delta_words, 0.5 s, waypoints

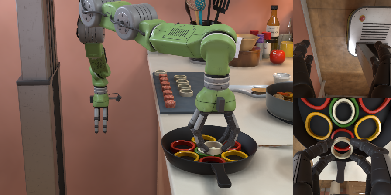R 166 474 1078, 0 100 1, 99 0 12, 32, tips 19 -24 146, 18 23 146, -18 23 146, -18 -23 146. L -201 776 1986, 0 100 0, 4 0 -100, 126, tips 18 74 147, 18 -74 147, -18 -74 147, -18 74 147. Base. Camera 1455, 0 31 95, 100 0 0

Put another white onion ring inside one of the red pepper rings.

R down 4 tipaway 0 close 14t500504499i500493498m500493498r500508498 L away 1 tipaway 0 B500500500
